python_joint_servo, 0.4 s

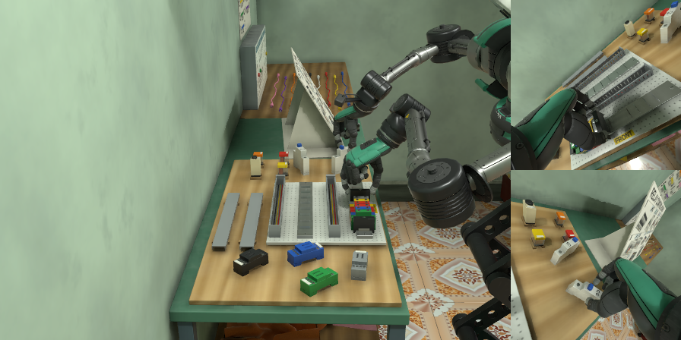R joints 91 77 -96 129 46 -94 110, 433 -336 84, 0 0 -100, 56 -83 0, 16, tips 15 25 124, 15 68 125, 7 44 75, -10 40 66, -22 39 60. L joints 72 21 -81 119 30 -101 87, 415 -43 84, 1 0 -100, -100 0 -1, 26, tips 15 -19 124, 15 -74 125, 6 -45 62, -10 -43 56, -22 -42 51. Torso joints 232. Base. Camera 529 1253 664, 9 -92 -38, -100 -8 -5
right.servo_j([1.584, 1.340, -1.671, 2.254, 0.795, -1.642, 1.927])
right.gripper.move(0.016)
right.move_thumb(0.015, 0.025, 0.124)
right.move_index(0.015, 0.068, 0.125)
right.move_middle(0.007, 0.044, 0.075)
right.move_ring(-0.010, 0.040, 0.066)
right.move_little(-0.022, 0.039, 0.060)
left.servo_j([1.256, 0.363, -1.418, 2.081, 0.518, -1.769, 1.516])
left.gripper.move(0.026)
left.move_thumb(0.015, -0.019, 0.124)
left.move_index(0.015, -0.074, 0.125)
left.move_middle(0.006, -0.045, 0.062)
left.move_ring(-0.010, -0.043, 0.056)
left.move_little(-0.022, -0.042, 0.051)
torso.move(0.232)
base.move(0.000, 0.000, 0.000)

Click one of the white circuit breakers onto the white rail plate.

right.servo_j([1.577, 1.338, -1.675, 2.251, 0.787, -1.635, 1.931])
right.gripper.move(0.006)
right.move_thumb(0.015, 0.033, 0.124)
right.move_index(0.016, 0.063, 0.125)
right.move_ring(-0.010, 0.040, 0.067)
right.move_little(-0.021, 0.039, 0.060)
left.servo_j([1.233, 0.370, -1.443, 2.070, 0.484, -1.742, 1.522])
left.gripper.move(0.011)
left.move_thumb(0.017, -0.041, 0.119)
left.move_index(0.018, -0.052, 0.120)
left.move_ring(-0.010, -0.044, 0.055)
left.move_little(-0.021, -0.041, 0.051)
